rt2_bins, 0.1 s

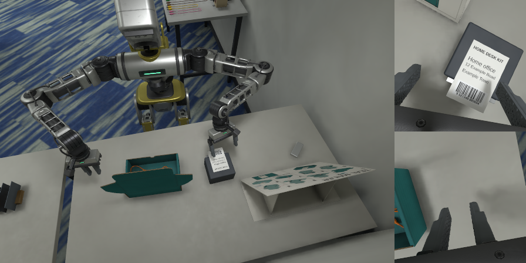R 472 -291 137, 17 0 -98, -1 -100 0, 28. L 440 283 131, 37 13 -92, 34 -94 1, 109. Base. Camera 863 99 979, -53 7 -84, 14 99 0

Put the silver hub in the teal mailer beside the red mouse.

0 128 128 128 128 128 128 190 125 146 127 128 128 134 0 128 128 128
